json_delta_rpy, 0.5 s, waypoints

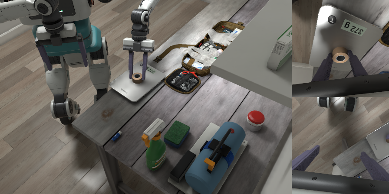R 434 75 195, 0 0 -100, 0 100 0, 128. L 381 343 38, 43 -15 -89, 32 95 0, 46. Camera 1265 309 878, -67 5 -74, 12 99 -4

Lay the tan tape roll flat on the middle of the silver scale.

{"right": {"position": {"x": 0.0, "y": 0.2, "z": 0.1}}, "left": {"position": {"x": -0.3, "y": 0.1, "z": -0.1}, "grip": 0.54}}
